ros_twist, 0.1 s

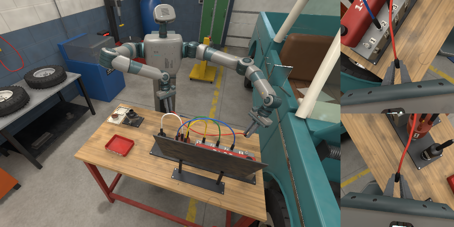R 508 40 139, 24 14 -96, 53 -85 0, 17. L 719 534 112, 11 -30 -95, -94 -35 0, 17. Base. Camera 1394 22 915, -74 2 -67, 3 100 0

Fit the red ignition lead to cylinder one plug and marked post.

right_twist: {linear: {x: 0.120, y: 0.062, z: 0.061}, angular: {x: 0.26, y: -0.48, z: -0.44}}
right_gripper: {position: 0.000}
left_twist: {linear: {x: 0.065, y: -0.024, z: 0.048}, angular: {x: -0.49, y: -0.26, z: 0.44}}
left_gripper: {position: 0.000}
cmd_vel: {linear: {x: 0.000, y: 0.000}, angular: {z: 0.00}}
